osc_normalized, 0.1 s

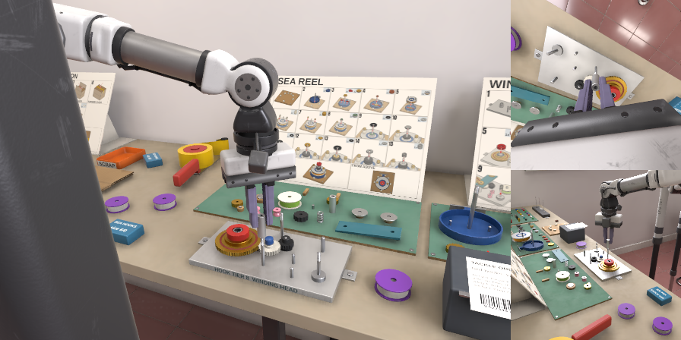R 563 -133 103, 0 0 -100, -47 88 0, 14. Base. Camera 44 -266 411, 89 24 -38, 24 -97 -5

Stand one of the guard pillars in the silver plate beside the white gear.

[0.000, 0.000, -0.015, 0.000, 0.000, 0.000, 1.00, 0.000, 0.000, 0.000]
